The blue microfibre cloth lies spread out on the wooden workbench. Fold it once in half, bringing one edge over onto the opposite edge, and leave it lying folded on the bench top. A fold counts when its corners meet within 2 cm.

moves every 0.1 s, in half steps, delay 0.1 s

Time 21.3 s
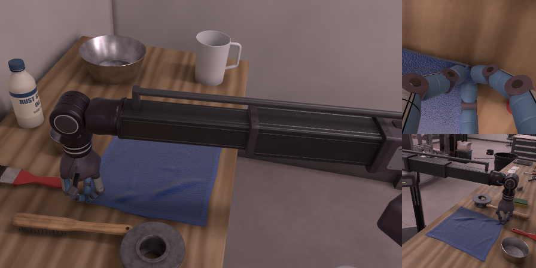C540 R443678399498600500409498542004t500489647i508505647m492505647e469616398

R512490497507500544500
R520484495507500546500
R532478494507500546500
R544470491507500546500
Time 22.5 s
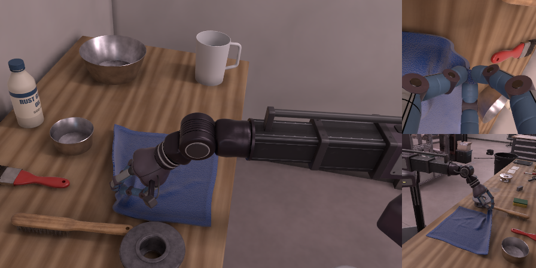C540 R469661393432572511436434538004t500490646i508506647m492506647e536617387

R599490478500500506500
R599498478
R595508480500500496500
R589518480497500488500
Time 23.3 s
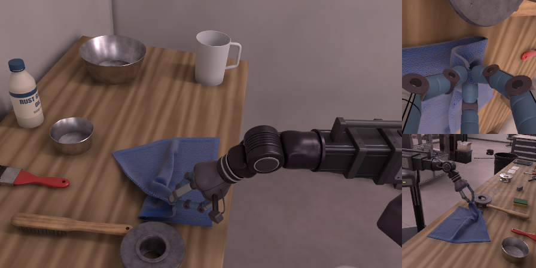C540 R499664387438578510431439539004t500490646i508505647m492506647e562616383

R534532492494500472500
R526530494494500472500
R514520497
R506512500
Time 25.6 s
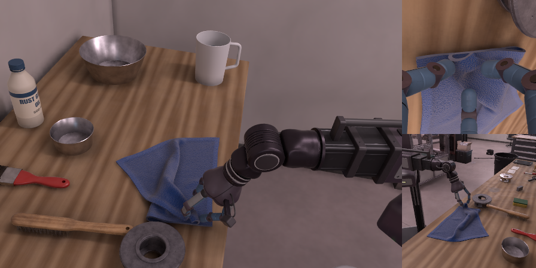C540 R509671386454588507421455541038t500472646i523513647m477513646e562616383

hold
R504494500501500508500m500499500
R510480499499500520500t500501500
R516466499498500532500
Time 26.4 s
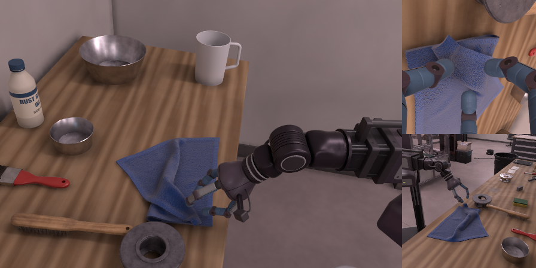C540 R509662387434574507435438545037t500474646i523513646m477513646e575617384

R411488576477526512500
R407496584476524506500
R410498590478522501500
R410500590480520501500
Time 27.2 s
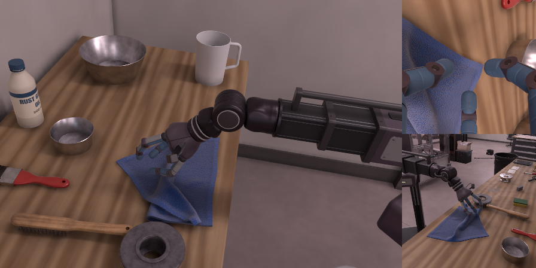C540 R478660416430572507456451575037t500474646i523513646m477513646e547616407

R421528577481522483500
R436536562482518475500
R455536543486514473500
R474526526491508479500
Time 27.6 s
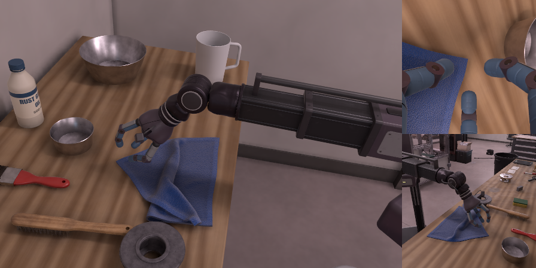C540 R464665429439579506462465585037t500474646i523513646m477513646e528616419

hold
hold
hold
hold
hold
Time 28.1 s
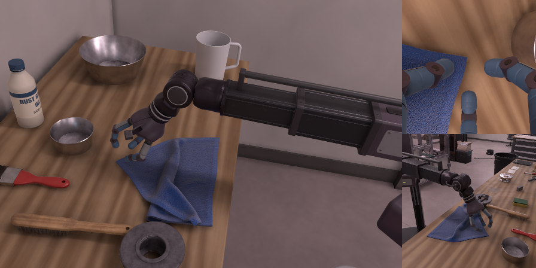C540 R462668431445584505462470587037t500474646i523513646m477513646e520616423

R494508500497504492500
R488518503495506482500
R484526505492510472500
R482530505492510468500
R486528505494508464500
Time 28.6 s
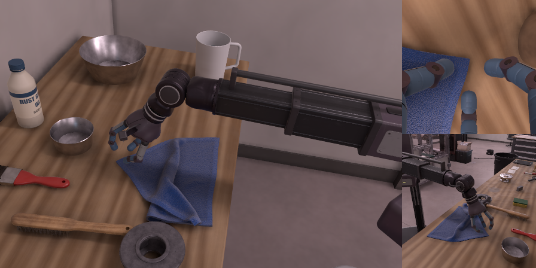C540 R461671432453588504462475589037t500474646i523513646m477513646e515616423

R490528503494504464500
R492524503496502462500
R494520500496502462500
R496514500496500462500
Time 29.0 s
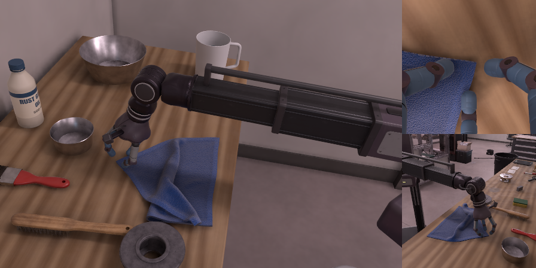C540 R460676432473596502461487591037t500474646i523513646m477513646e501617425

R496508500496500464500
R498504500496500470500
R498502500499500478500
Rm498500501
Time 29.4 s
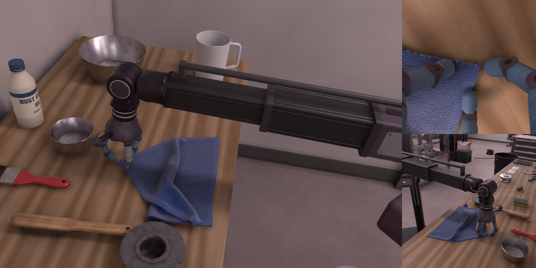C540 R459678432494600500460497592036t500474646i523513646m478513646e487616427

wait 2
Rt500499501
hold
Rt500502500i498499500m501499500
Rt500505500i496498500m504497500
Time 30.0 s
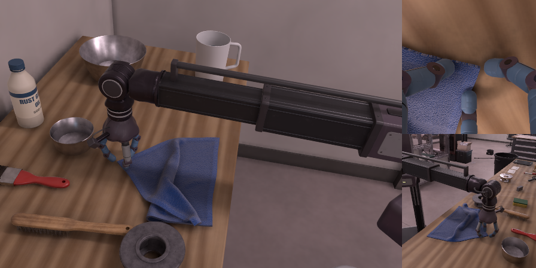C540 R460678432499600500460499591036t500474647i523513646m478513646e484616427

Rt500505500
Rt500505500i496498500m504498500
Rt500505500i496498500m504498500
Rt500505500i496498500m504498500
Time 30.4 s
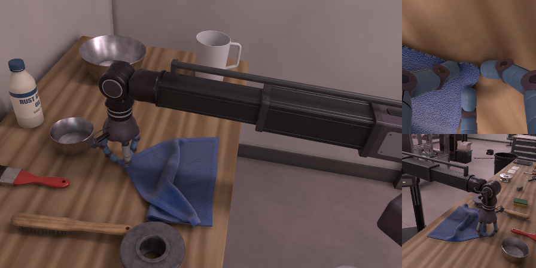C540 R460678432499600500460500591025t500481647i518511646m482510646e484616427

Rt500505500i496498500m504498500
Rt500505500i496497500m504498500
Rt500505500i496497500m504498500
Rt500505500i496497500m504497500
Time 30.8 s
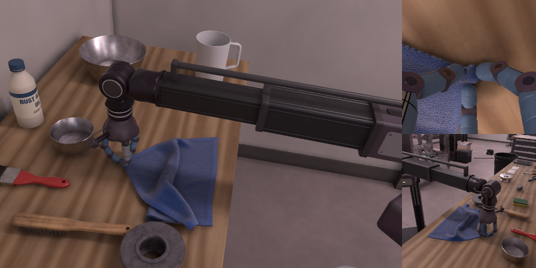C540 R460678432499600500460500591014t500487647i514508647m486508647e484616427

Rt500505500i496498500m504497500
Rt500505500i496498500m504497500
Rt500505500i495497500m505497500
Rt500506500i495497500m505497500
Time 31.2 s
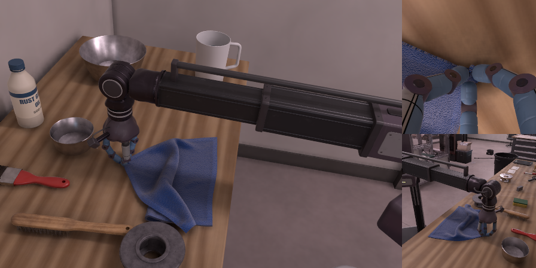C540 R460678432499600500460500591007t500491647i511506647m489506647e484616427

Rt500501499i494496499m502499499
Ri493495499
Rt500509496i490494494m509494495
Rt500518491i480488486m520488488
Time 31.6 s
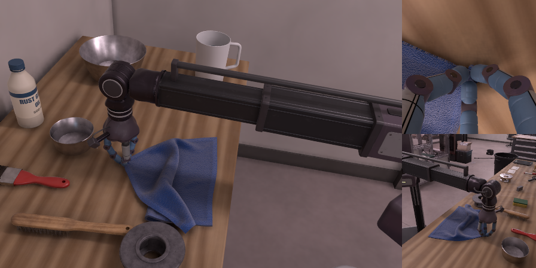C540 R460678432499600500460499591004t500491647i509505649m490506647e484616427

Rt500526485i472483476m529483478
Rt500526483i470481473m531481475
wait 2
R500500502493500514500
R502496502488500529500
R510490505482500539500
R519484509483500541500
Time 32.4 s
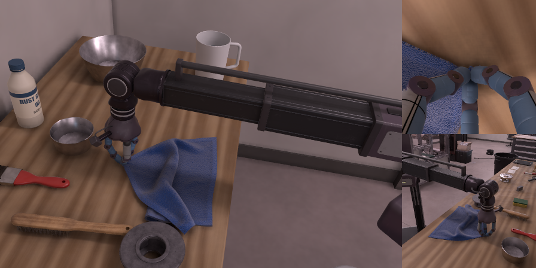C540 R460678432493600497460500591002t500493647i508506648m491506647e489616429

R535478516483500543500
R547470521483500543500i471482474
R558464524483500543500
R566458528483500541500
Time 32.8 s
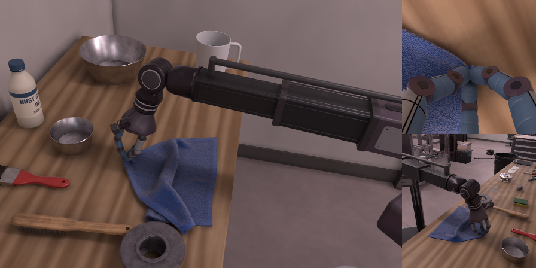C540 R465673434465592485460499591000t500494647i503503645m492506647e514617438

R574454531482500539500i478485480
R584452535484500537500
R593454538486500535500
R599460542488500529500
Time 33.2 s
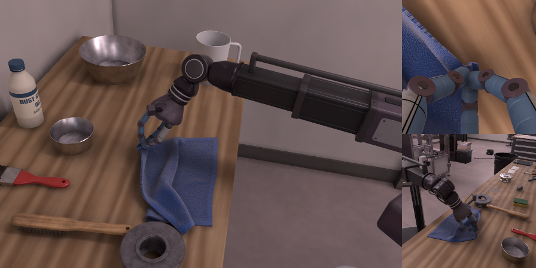C540 R478665440444579476460499592000t500494647i501503644m491506647e539616446

R603470543491500521500
R605482545495500512500
R605492543
R601498542
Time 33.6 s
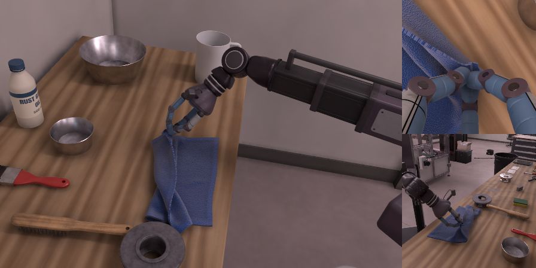C540 R494660447435571472460499592000t500494647i501503644m491506647e555616452

R593500538
R584502535
R572510529502500494500
R560520526505500488500
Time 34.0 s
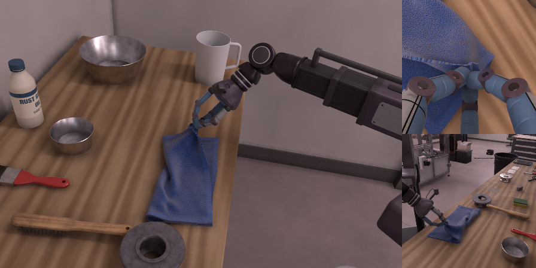C540 R511660454435570472460499592000t500494647i501503644m491506647e571616457

R545528521509500481500
R535534516511500477500
R525538510510500473500
R518538507512500469500
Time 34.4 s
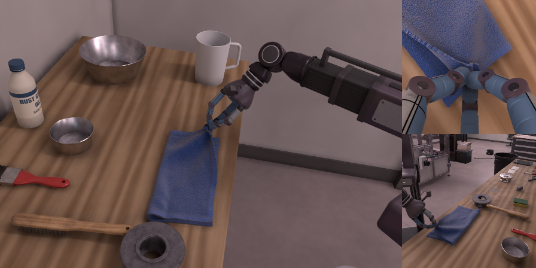C540 R521665458443578476460499592000t500494647i501503644m491506647e575616458

R510536505512500469500
R506530502512500473500
R504520502507500482500
R502510500503500492500
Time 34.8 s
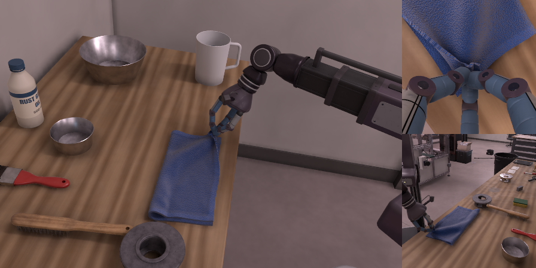C540 R523671459457589482460499591000t500494647i501503644m491506647e569616456

hold
hold
Ri479485481m529482477
Rt500515489i488490488m520487484
Rt500494498i506501499m501498495
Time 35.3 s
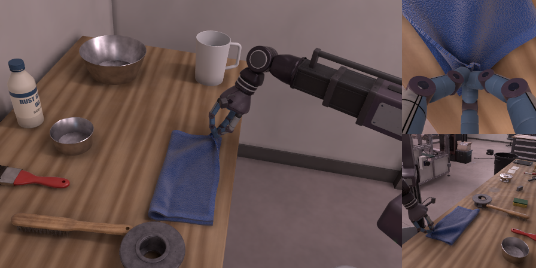C540 R523672459459590483460499591000t500493647i501503644m491506647e569616456

Rt500482500i520509502m488506499
Rt500485499i520511503m485508500
Rt500486500m486508502
Rt500494500m493504501
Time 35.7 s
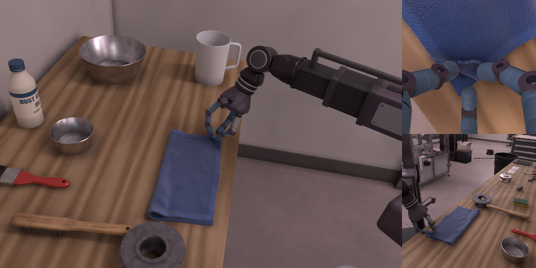C540 R523672459459590483460499591028t500478646i518511646m481511646e569616456

Ri503501501m498501501
R502498500
R510492503497500508500
R522482507493500516500
R533472510490500525500
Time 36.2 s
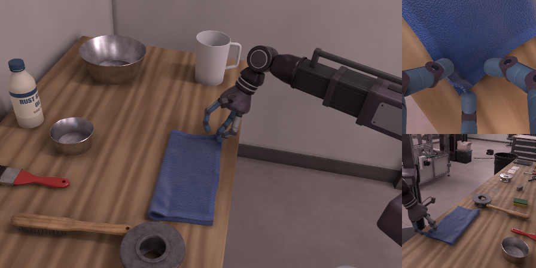C540 R524671460457588482460499591038t500473646i523513647m477514647e572616457

R537466510488500529500
R533466510490500527500
R527472508491500521500
R516482505495500512500
